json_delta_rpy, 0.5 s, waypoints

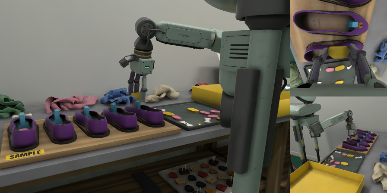R 643 85 957, 23 0 -97, 97 4 23, 60. Base. Camera -140 474 1131, 86 -46 -21, -47 -88 1

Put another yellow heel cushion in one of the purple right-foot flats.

{"arm": {"position": {"x": -30.3, "y": 176.5, "z": -8.1}, "rotation": {"roll": 0.9, "pitch": -9.6, "yaw": -1.5}, "grip": 0.49}, "base": {"forward": -0.1, "left": 0.1, "turn_left": 0.0}}
